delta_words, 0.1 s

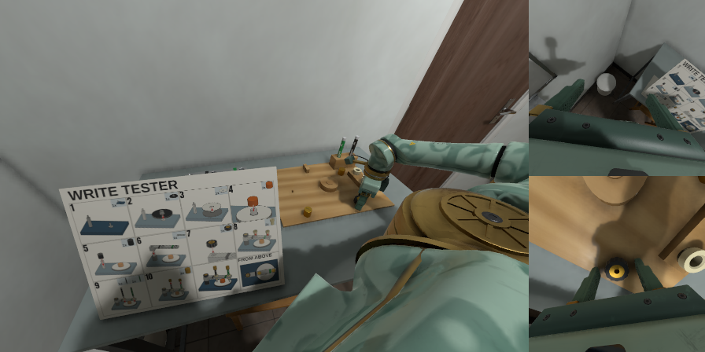R 344 476 423, 0 100 0, 53 0 85, 62. L -464 91 -158, -39 73 56, 78 -5 62, 110. Base. Head -43 41. Camera 500, 0 65 76, 100 0 0

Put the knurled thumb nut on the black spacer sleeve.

R up 1 close 40 L right 0 B500500500
